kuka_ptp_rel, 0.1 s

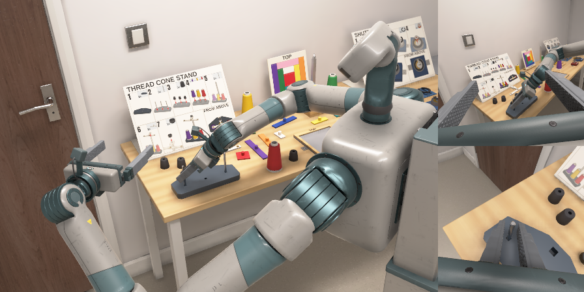R joints 74 22 -89 105 -146 71 71, 706 21 63, 64 23 -73, 33 -94 0, 24. L joints 33 46 18 106 -63 83 -30, 556 340 395, 36 -93 -9, -93 -37 3, 128. Torso joints 630. Base. Camera -315 947 1019, 57 -63 -52, -76 -64 -6

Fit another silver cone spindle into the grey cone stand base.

R: GRIP(26.8)
